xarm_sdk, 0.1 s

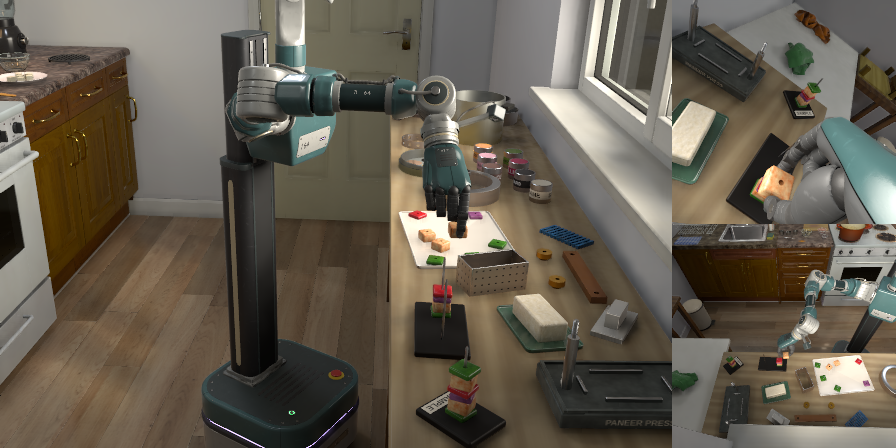R 679 -355 1024, 9 6 -99, 56 -83 0, 14, tips 15 27 125, 16 66 126, 7 45 62, -10 43 56, -22 42 51. Base. Camera 1142 -1424 1500, -51 77 -38, 83 56 1
arm.set_servo_cartesian([678.7, -354.8, 1024.2, 180.0, -6.1, 34.3])
arm.set_gripper_position(120)
arm.move_thumb(15.2, 26.8, 124.5)
arm.move_index(16.0, 65.9, 125.7)
arm.move_middle(6.8, 44.9, 62.4)
arm.move_ring(-10.0, 43.1, 55.9)
arm.move_little(-21.8, 41.7, 51.2)
base.move(0.0, 0.0, 0.0)

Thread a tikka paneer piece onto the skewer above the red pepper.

arm.set_servo_cartesian([678.7, -386.0, 1022.8, 180.1, -6.0, 29.6])
arm.set_gripper_position(2)
arm.move_thumb(15.9, 36.1, 122.3)
arm.move_index(16.9, 56.7, 123.2)
arm.move_middle(6.8, 44.9, 62.3)
arm.move_ring(-10.1, 43.3, 55.7)
arm.move_little(-21.3, 41.2, 51.5)
base.move(0.0, -0.1, 0.0)
